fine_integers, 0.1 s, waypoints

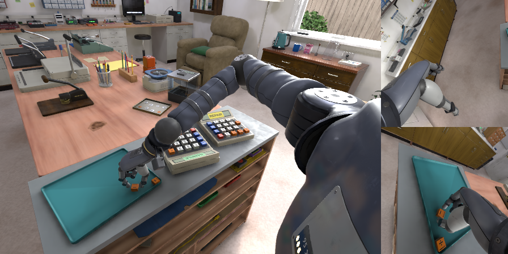R 480 -275 26, 0 0 -100, 97 24 0, 14, tips 15 27 124, 15 67 126, 7 43 74, -10 41 66, -21 40 59. L 503 197 294, 0 0 -100, -100 0 0, 96, tips 15 12 123, 21 -106 124, 4 -106 125, -13 -107 122, -28 -104 102. Base. Camera 255 123 534, 13 -83 -55, -98 -19 6
48022,-27466,2631,-19354,-24714,7,1350,1521,2682,12389,1501,6728,12560,667,4337,7384,-988,4051,6576,-2108,3959,5920,50349,19691,29367,22204,-22220,-1,9600,1511,1201,12308,2106,-10567,12423,401,-10621,12530,-1251,-10690,12154,-2811,-10439,10221,0,0,0

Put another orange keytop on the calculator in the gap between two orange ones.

47994,-27438,2085,-19516,-24589,-16,821,1521,2982,12489,1601,6128,12560,659,4353,7321,-993,4027,6523,-2176,3960,5952,50340,19702,29372,22205,-22219,2,9600,1511,1201,12308,2106,-10567,12423,401,-10621,12530,-1251,-10690,12154,-2811,-10439,10221,-9,0,-7
